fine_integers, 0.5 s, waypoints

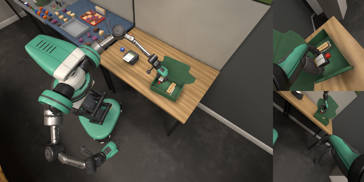R 487 -308 151, 6 13 -99, 34 93 15, 47, tips 15 16 125, 23 78 125, 6 78 125, -10 40 66, -21 39 60. L 634 340 115, -1 9 -100, -98 18 3, 45, tips 15 -16 125, 24 -76 125, 6 -76 125, -10 -43 56, -22 -42 51. Base. Camera 706 -351 1124, -20 44 -88, 93 35 -4
48704,-30775,15104,5366,30486,2233,4685,1489,1583,12465,2346,7756,12533,620,7780,12519,-959,3994,6571,-2119,3900,5962,63422,33983,11528,-19814,23687,1196,4521,1546,-1577,12454,2397,-7590,12529,623,-7607,12494,-993,-4289,5550,-2197,-4206,5081,0,0,0

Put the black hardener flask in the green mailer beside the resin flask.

48687,-30764,15111,5365,30491,2243,4698,1473,1584,12468,2342,7752,12535,619,7771,12516,-963,4000,6522,-2100,3902,5971,64678,34280,11663,-19306,23934,948,3016,1665,-3090,12249,2256,-6769,12364,599,-6875,12315,-1003,-4312,5519,-2161,-4205,5082,-15,1,1
